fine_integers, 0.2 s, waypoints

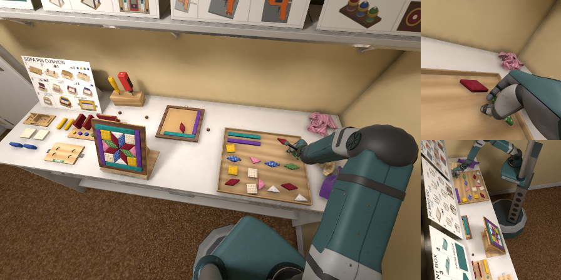R 606 239 20, 0 31 -95, 100 -3 0, 5, tips 16 32 124, 15 61 125, 6 43 74. Base. Head 46 58. Camera -12 223 821, 37 38 -85, 72 -69 0
60621,23851,2006,-20800,-20272,-3233,507,1551,3207,12446,1542,6085,12548,647,4342,7406,0,0,0,8035,10114

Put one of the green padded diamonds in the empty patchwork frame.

60785,23646,2017,-20849,-20214,-3251,490,1524,3299,12437,1555,6171,12546,643,4339,7446,11,1,2,8030,10114
